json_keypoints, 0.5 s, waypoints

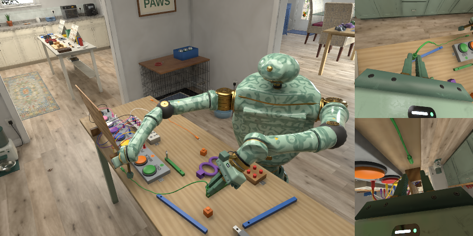R 476 -683 58, -38 -60 -70, 85 -53 -1, 33. L 655 -178 217, 37 -60 -71, -85 -53 1, 11. Base. Camera 1215 -44 836, -80 -34 -50, -36 93 -6
{"right": {"points": [521.4, -611.2, 141.8, 453.3, -669.3, 57.7, 498.0, -697.2, 57.3]}, "left": {"points": [610.4, -106.2, 302.1, 641.5, -186.1, 216.7, 667.5, -169.9, 216.6]}, "base": [0.0, 0.0, 0.000]}

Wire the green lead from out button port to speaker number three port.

{"right": {"points": [520.2, -609.2, 123.3, 457.8, -670.4, 38.4, 494.2, -692.5, 38.3]}, "left": {"points": [610.4, -106.2, 302.0, 646.1, -183.2, 216.6, 663.1, -172.6, 216.5]}}
